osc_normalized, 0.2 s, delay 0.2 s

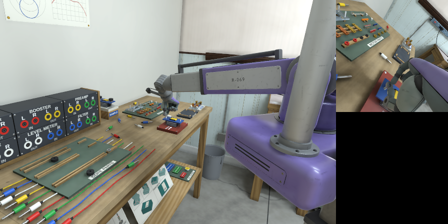R 726 126 64, 2 1 -100, 67 -75 1, 0, tips 18 35 104, 20 59 104, 7 33 70, -8 29 64, -17 31 57. Base. Camera -312 568 466, 87 -37 -32, -38 -92 5

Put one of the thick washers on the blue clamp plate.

[-0.004, -0.003, -0.030, 0.000, 0.000, 0.000, 0.99, 0.000, 0.000, 0.000, 0.000, 0.000, 0.000, 0.000, 0.000, 0.000, 0.000, 0.000, 0.000, 0.000, 0.000, 0.000, 0.000, 0.000, 0.000]
